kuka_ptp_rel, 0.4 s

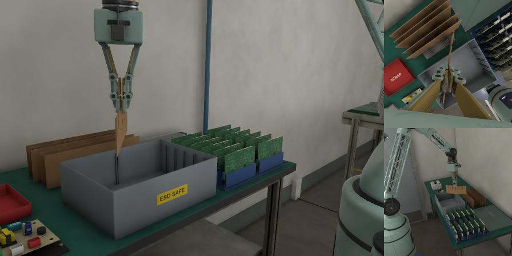R joints -22 24 111 -2 44 64, 666 243 997, 4 -1 -100, -66 -75 -2, 2. Torso joints 24. Base. Camera -102 757 1160, 68 -70 -24, -71 -70 2

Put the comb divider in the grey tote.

PTP_REL {A1 -0.94, A2 -2.64, A3 4.70, A4 0.21, A5 -2.88, A6 -15.35}
GRIP(0.0)
